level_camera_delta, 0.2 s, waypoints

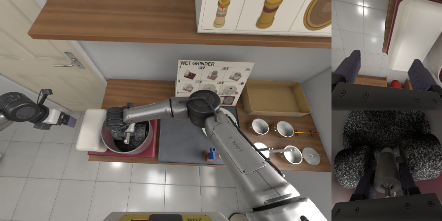R -192 643 142, 0 100 -4, 100 0 -4, 46. L -459 541 155, 0 100 0, 100 0 -5, 94. Base. Head 0 69. Camera 1672, 0 93 36, 100 0 0

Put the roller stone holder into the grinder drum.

R500494500500500500511 L499499500 B500500500
